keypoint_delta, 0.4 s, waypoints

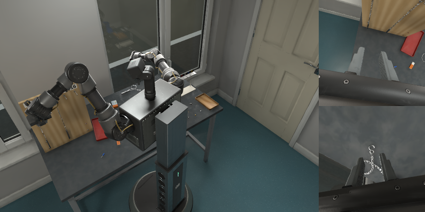R -217 1369 1820, 1 100 0, -11 0 -99, 32. L -686 1000 969, -29 86 41, 81 0 58, 32. Base. Camera 1465, -2 68 74, 100 2 0

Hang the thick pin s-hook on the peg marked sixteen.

R500537500506500499490500502 L500500500 B500500500
